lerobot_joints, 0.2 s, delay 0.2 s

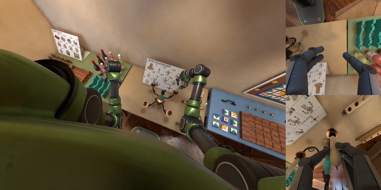R joints -6 22 89 32 -92 134, 598 -110 1116, -12 0 -99, -49 -87 6, 11, tips 0 -15 145, 12 13 146, -12 15 147. L joints 21 -1 126 -32 -100 -136, 404 403 1146, -1 -4 -100, 20 98 -4, 48, tips 0 33 146, 12 -32 147, -12 -32 146. Torso joints 844. Base. Camera 90 24 1828, 39 16 -91, 38 -92 0
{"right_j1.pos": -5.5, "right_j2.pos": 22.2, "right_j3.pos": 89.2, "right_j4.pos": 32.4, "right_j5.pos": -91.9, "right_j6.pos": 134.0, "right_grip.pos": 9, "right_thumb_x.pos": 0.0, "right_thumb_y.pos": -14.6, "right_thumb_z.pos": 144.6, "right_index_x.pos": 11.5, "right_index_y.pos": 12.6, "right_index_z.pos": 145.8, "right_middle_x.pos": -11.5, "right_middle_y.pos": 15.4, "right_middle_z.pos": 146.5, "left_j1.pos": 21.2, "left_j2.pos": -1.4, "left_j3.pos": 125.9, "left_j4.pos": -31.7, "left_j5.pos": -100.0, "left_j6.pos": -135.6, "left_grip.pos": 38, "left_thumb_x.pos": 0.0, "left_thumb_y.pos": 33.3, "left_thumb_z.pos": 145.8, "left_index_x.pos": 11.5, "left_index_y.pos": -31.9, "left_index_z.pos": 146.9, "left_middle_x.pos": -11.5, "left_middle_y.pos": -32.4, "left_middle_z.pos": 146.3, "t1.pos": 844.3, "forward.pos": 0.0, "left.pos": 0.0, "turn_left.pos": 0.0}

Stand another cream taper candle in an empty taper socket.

{"right_j1.pos": -6.0, "right_j2.pos": 20.8, "right_j3.pos": 88.1, "right_j4.pos": 30.9, "right_j5.pos": -88.1, "right_j6.pos": 131.7, "right_grip.pos": 0, "right_thumb_x.pos": 0.0, "right_thumb_y.pos": -4.6, "right_thumb_z.pos": 140.6, "right_index_x.pos": 11.5, "right_index_y.pos": 6.3, "right_index_z.pos": 143.7, "right_middle_x.pos": -11.5, "right_middle_y.pos": 2.5, "right_middle_z.pos": 140.5, "left_j1.pos": 21.1, "left_j2.pos": -1.4, "left_j3.pos": 125.9, "left_j4.pos": -31.7, "left_j5.pos": -100.0, "left_j6.pos": -135.6, "left_grip.pos": 39, "left_thumb_x.pos": 0.0, "left_thumb_y.pos": 33.5, "left_thumb_z.pos": 145.3, "left_index_x.pos": 11.5, "left_index_y.pos": -32.0, "left_index_z.pos": 146.9, "left_middle_x.pos": -11.5, "left_middle_y.pos": -33.2, "left_middle_z.pos": 146.2, "t1.pos": 844.3, "forward.pos": -0.1, "left.pos": 0.0, "turn_left.pos": 0.0}
